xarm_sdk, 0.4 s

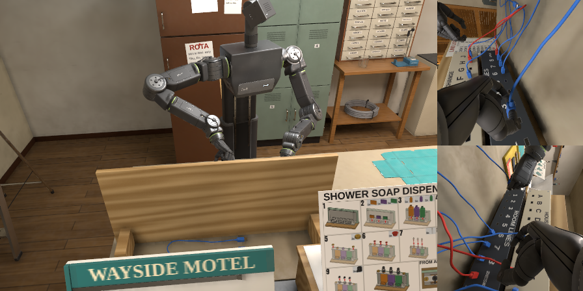R 470 -305 187, 56 -47 -68, 64 77 0, 16, tips 14 20 91, 14 59 92, 6 37 62, -8 34 56, -18 33 50. L 568 -69 108, 73 -1 -68, 1 100 0, 5, tips 15 -26 90, 16 -49 92, 6 -38 52, -9 -36 47, -18 -35 43. Base. Camera 1524 -652 1019, -80 25 -54, 32 95 -4
right.set_servo_cartesian([469.6, -305.2, 186.8, 179.9, 46.9, 139.9])
right.set_gripper_position(170)
right.move_thumb(14.2, 19.5, 90.9)
right.move_index(13.9, 59.5, 91.5)
right.move_middle(5.6, 37.0, 62.1)
right.move_ring(-8.5, 33.5, 55.6)
right.move_little(-17.9, 32.8, 50.0)
left.set_servo_cartesian([568.4, -68.8, 108.5, -179.9, 47.3, 179.5])
left.set_gripper_position(49)
left.move_thumb(14.7, -26.3, 89.8)
left.move_index(16.5, -49.4, 91.5)
left.move_middle(5.7, -37.6, 52.4)
left.move_ring(-8.8, -35.6, 46.9)
left.move_little(-18.1, -34.7, 42.8)
base.move(0.0, 0.0, 0.0)

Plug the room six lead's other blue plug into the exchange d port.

right.set_servo_cartesian([470.0, -305.2, 186.7, 179.9, 46.9, 139.9])
right.move_thumb(14.2, 19.4, 90.9)
right.move_index(13.7, 59.5, 91.5)
right.move_ring(-8.6, 33.6, 55.1)
right.move_little(-17.7, 32.8, 50.1)
left.set_servo_cartesian([569.8, -151.2, 201.5, -179.5, 47.2, 167.0])
left.set_gripper_position(0)
left.move_thumb(17.1, -47.3, 77.4)
left.move_index(19.9, -29.5, 77.0)
left.move_middle(5.7, -37.7, 52.3)
left.move_ring(-8.8, -35.5, 46.9)
left.move_little(-17.4, -34.0, 43.4)
base.move(-0.1, 0.0, 0.0)
